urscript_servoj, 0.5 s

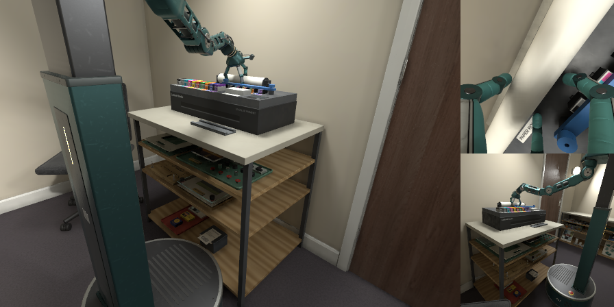R joints -26 55 45 -30 -49 -144, 726 244 960, 31 0 -95, -95 1 -31, 92, tips 0 -55 152, 47 27 153, -47 27 153. Torso joints 680. Base. Camera -306 -684 1107, 67 64 -38, 70 -72 2
servoj([-0.4505, 0.9586, 0.7862, -0.5237, -0.8546, -2.5210])
rq_move(96)
set_thumb([0.000, -0.055, 0.152])
set_index([0.047, 0.027, 0.153])
set_middle([-0.047, 0.027, 0.153])
set_torso([0.680])
set_base([0.000, 0.000, 0.0000])

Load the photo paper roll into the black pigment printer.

servoj([-0.4492, 0.9590, 0.8114, -0.5116, -0.8769, -2.5391])
rq_move(93)
set_thumb([0.000, -0.055, 0.153])
set_index([0.048, 0.028, 0.153])
set_middle([-0.048, 0.028, 0.153])
set_base([0.000, 0.000, -0.0002])
